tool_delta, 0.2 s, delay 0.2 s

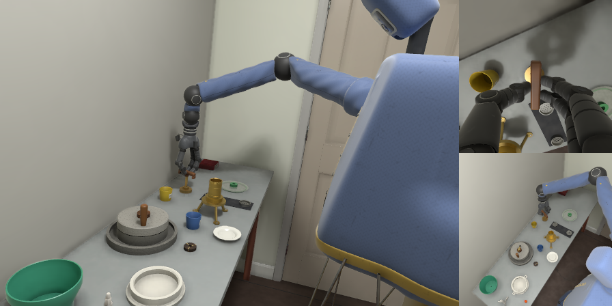R -150 471 1416, 0 100 3, 64 -3 77, 13, tips 0 -18 175, 15 17 177, -15 18 177. Base. Camera 579, 3 25 97, 99 -11 0

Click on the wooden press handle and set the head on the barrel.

R499501515500500500487t500527487i500476490m500479491 B500500500
